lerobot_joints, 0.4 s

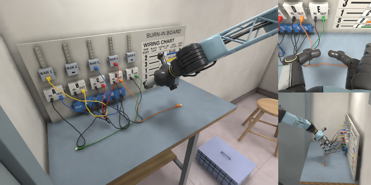R joints 43 98 60 119 14 -60 5, 738 157 167, 72 19 -67, 22 -97 -3, 21, tips 0 -23 158, 30 124 157, 0 20 160, -30 124 157. Torso joints 772. Camera 146 393 505, 83 -22 -51, -27 -96 -3
{"j1.pos": 43.2, "j2.pos": 98.4, "j3.pos": 59.9, "j4.pos": 118.8, "j5.pos": 14.2, "j6.pos": -59.6, "j7.pos": 4.7, "grip.pos": 13, "thumb_x.pos": 0.0, "thumb_y.pos": -23.4, "thumb_z.pos": 158.0, "index_x.pos": 30.3, "index_y.pos": 124.4, "index_z.pos": 157.1, "middle_x.pos": 0.0, "middle_y.pos": 20.4, "middle_z.pos": 159.7, "ring_x.pos": -30.3, "ring_y.pos": 124.4, "ring_z.pos": 156.7, "t1.pos": 772.2}

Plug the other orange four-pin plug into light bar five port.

{"j1.pos": 39.7, "j2.pos": 105.0, "j3.pos": 61.3, "j4.pos": 117.9, "j5.pos": 13.5, "j6.pos": -81.4, "j7.pos": 14.8, "grip.pos": 14, "thumb_x.pos": 0.0, "thumb_y.pos": -23.7, "thumb_z.pos": 157.9, "index_x.pos": 30.3, "index_y.pos": 124.3, "index_z.pos": 157.6, "middle_x.pos": 0.0, "middle_y.pos": 20.7, "middle_z.pos": 159.6, "ring_x.pos": -30.3, "ring_y.pos": 123.9, "ring_z.pos": 157.2, "t1.pos": 772.6}
